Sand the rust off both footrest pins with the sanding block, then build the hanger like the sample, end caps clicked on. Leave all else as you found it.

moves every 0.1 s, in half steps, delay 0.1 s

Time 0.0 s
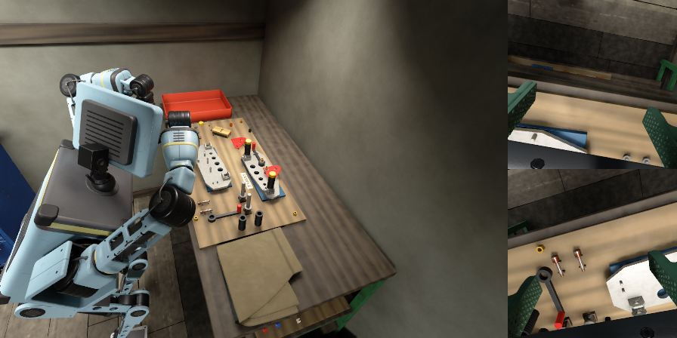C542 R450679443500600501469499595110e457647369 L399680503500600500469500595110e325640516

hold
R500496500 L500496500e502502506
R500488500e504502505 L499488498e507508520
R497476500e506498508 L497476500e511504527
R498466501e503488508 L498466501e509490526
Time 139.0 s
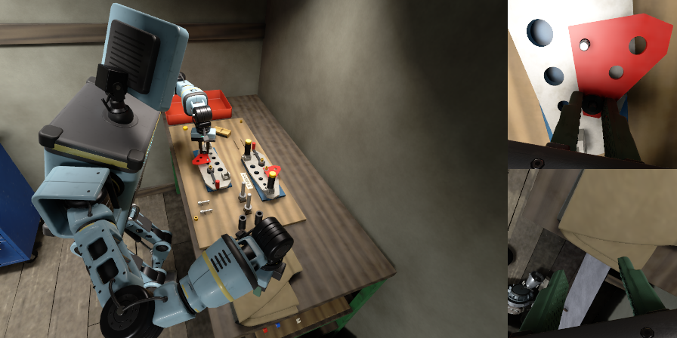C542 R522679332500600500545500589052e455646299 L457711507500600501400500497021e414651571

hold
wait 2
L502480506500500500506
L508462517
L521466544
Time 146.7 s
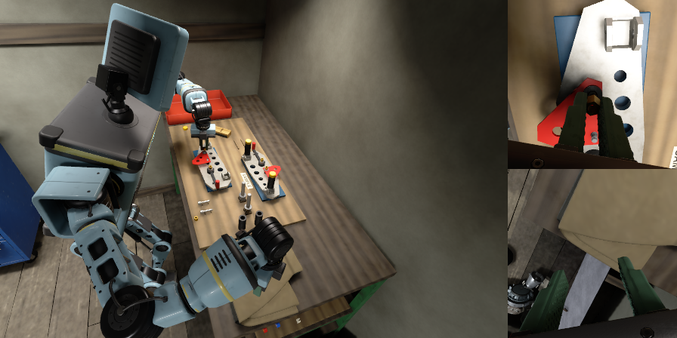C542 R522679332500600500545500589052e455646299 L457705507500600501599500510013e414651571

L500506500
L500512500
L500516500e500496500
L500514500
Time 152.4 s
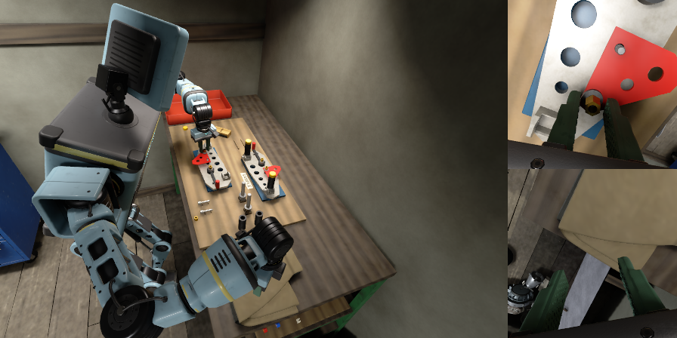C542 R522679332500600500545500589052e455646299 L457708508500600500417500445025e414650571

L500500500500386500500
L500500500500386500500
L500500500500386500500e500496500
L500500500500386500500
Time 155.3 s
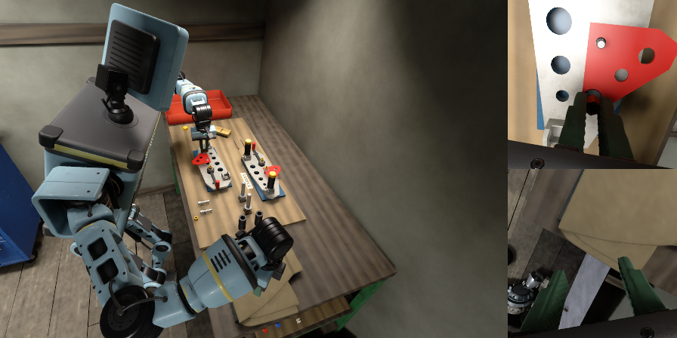C542 R522679332500600500545500589052e455646299 L457708508500600501401500483013e414650571

L500504500500614500500
L500504500500614500500
L500504500500616500500
L500504500500614500500
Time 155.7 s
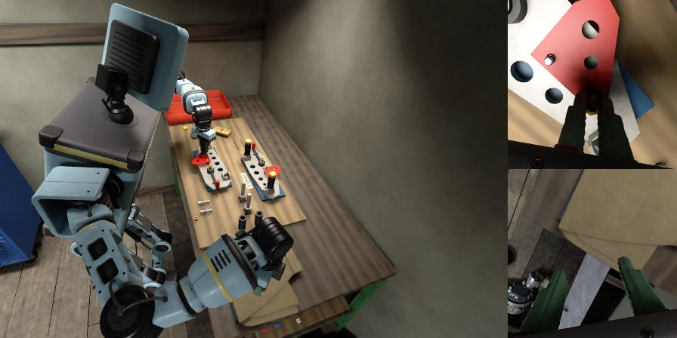C542 R522679332500600500545500589052e455646299 L457708508500600500424500565013e414650571

L500502500500614500500
L500502500500616500500e502496499
L500502500500614500500
L500502500500614500500
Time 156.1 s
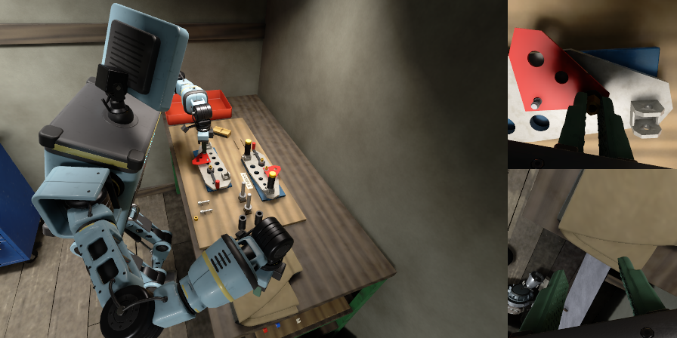C542 R522679332500600500545500589052e455646299 L457708508500600501502499600013e414650571

L502502499500608500500
L502502499500576500500
L500502500500540500512
L500502500500516500500
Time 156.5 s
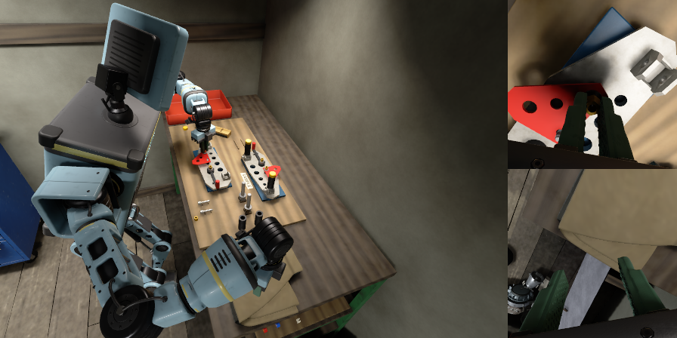C542 R522679332500600500545500589052e455646299 L457708508500600501566500575013e414650571

hold
hold
L500500500500494500500
L500500500500462500500
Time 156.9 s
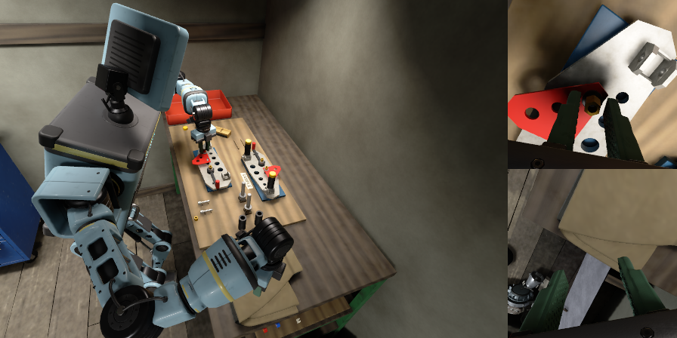C542 R522679332500600500545500589052e455646299 L457709507500600501574500567025e414650571

L500500500500428500500e502496499
L500500500500404500500
L500498500500392500500
L500498500500388500500
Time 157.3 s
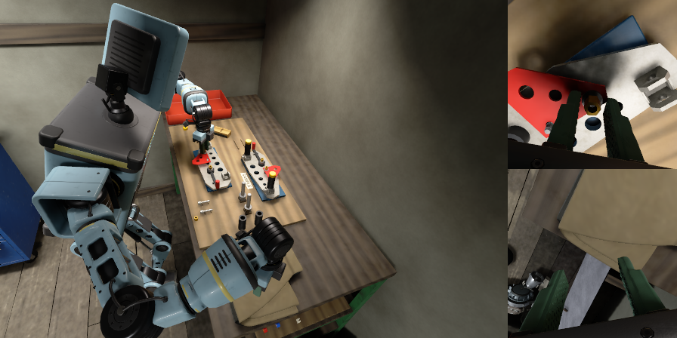C542 R522680332500600500545500589052e455646299 L457709507500600501535500594025e414650571

L500500500500386500500
L500500500500386500500e500496500
L500500500500386500500
L500500500500384500500
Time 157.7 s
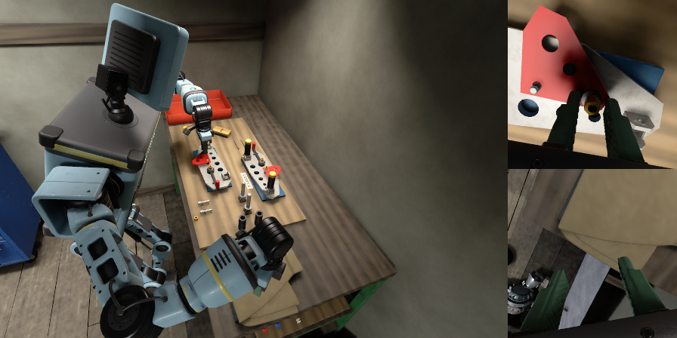C542 R522679332500600500545500589052e455646299 L457709508500600501451499587025e414650571

L500500500500384500500
L500500500500386500500
L500500500500386500500e502498499
L500500500500386500500
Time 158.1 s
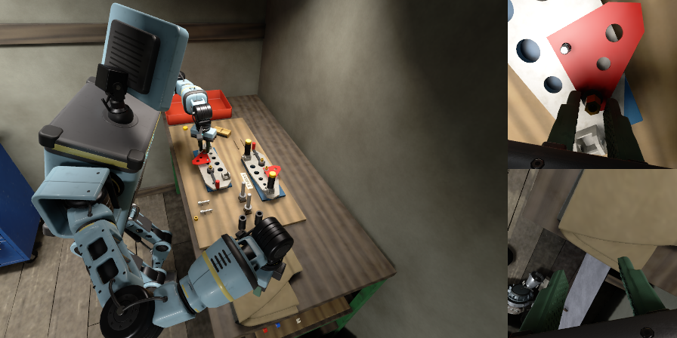C542 R522679332500600500545500589052e455646299 L457708508500600501402500518025e414650571

L500500500500386500500
L500500500500386500500
L500500500500384500500
L500500500500384500500e500496500
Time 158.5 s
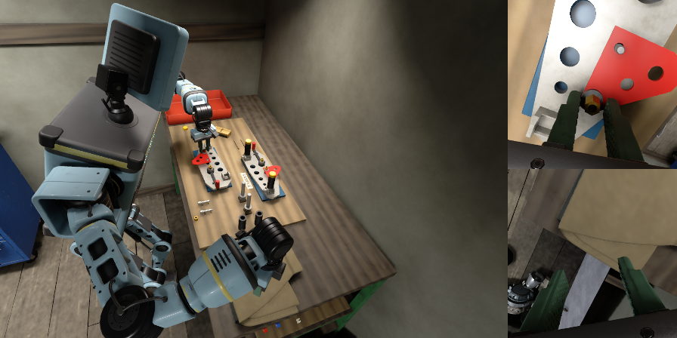C542 R522679332500600500545500589052e455646299 L457708508500600501423500436025e414651571

L500500500500386500500
L500500500500386500500
L500500500500386500500
L500500500500386500500
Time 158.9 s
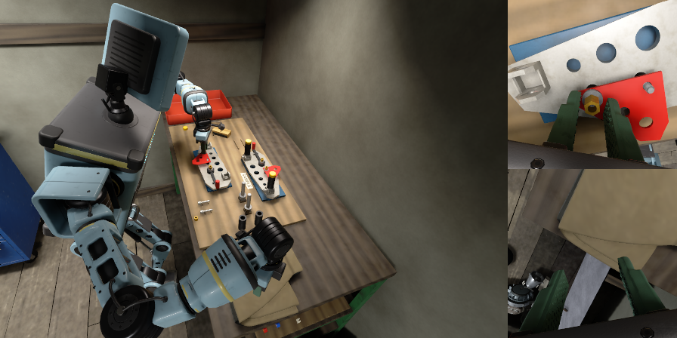C542 R522679332500600500545500589052e455646299 L457708508500600500500500400025e414650571

L500500500500386500500e502498499
L500500500500386500500
L500500500500392500500
L500500500500424500500
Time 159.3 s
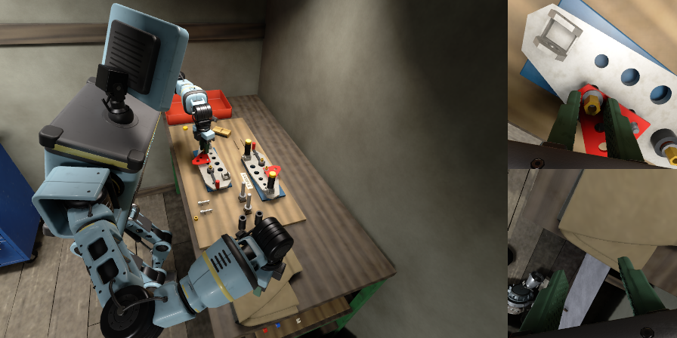C542 R522680332500600500545500589052e455646299 L457708508500600500577500436025e413651571

L500500500500460500475
L500500500500484500500
hold
hold
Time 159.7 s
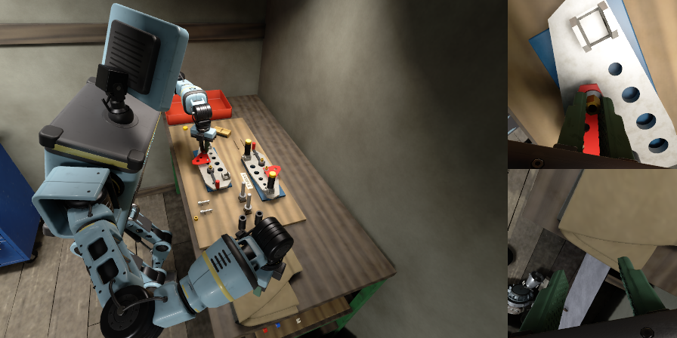C542 R522679332500600500545500589052e455646299 L457708508500600500595500470014e413651571

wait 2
L500500500500536500500
L500502500500576500500
L500502500500598500500e503494498
L500502500500608500500
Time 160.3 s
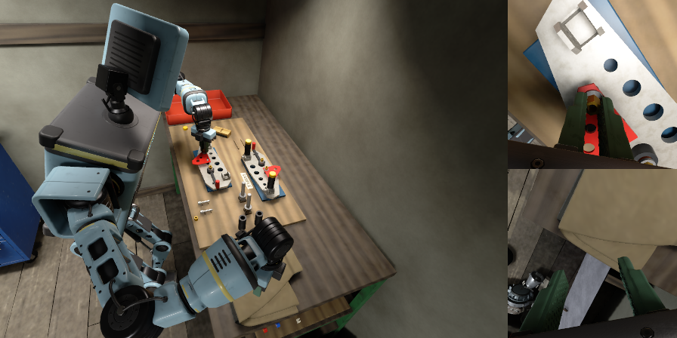C542 R522679332500600500545500589052e455646299 L457708508500600500583500444013e413651571

L500502500500612500500
L500502500500614500500
L500504500500614500500
L500504500500616500500e503496498
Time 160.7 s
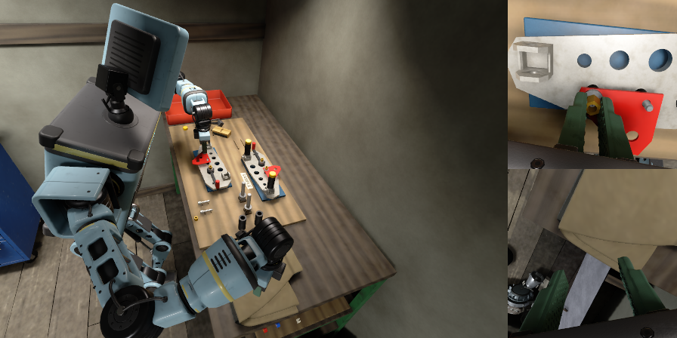C542 R522679332500600500545500589052e455646299 L457708508500600500513500401013e413651571

L500504500500616500500
L500504500500614500500
L500504500500614500500
L500504500500614500500
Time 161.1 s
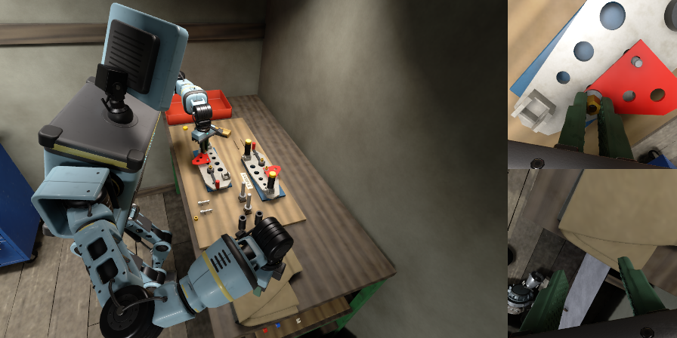C542 R522680332500600500545500589052e455646299 L457708508500600500432500426013e414650571

L500504500500614500500
L500504500500614500500e500494503
L500504500499616498500
L500504500499616498500
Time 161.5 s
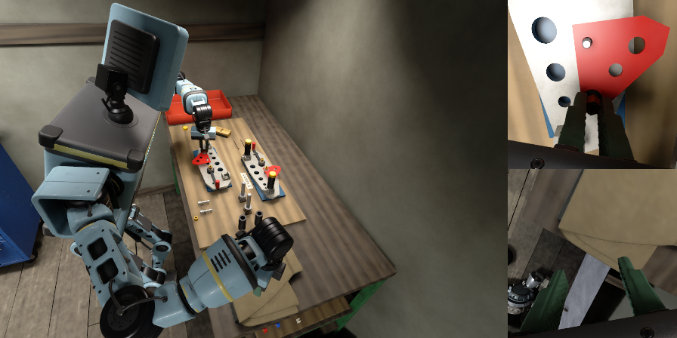C542 R522679332500600500545500589052e455646299 L457709507499600501400500494013e414650571

L500504500500614500500
L500504500500614500500
L500504500500614500500
L500502500500614500500e502494499
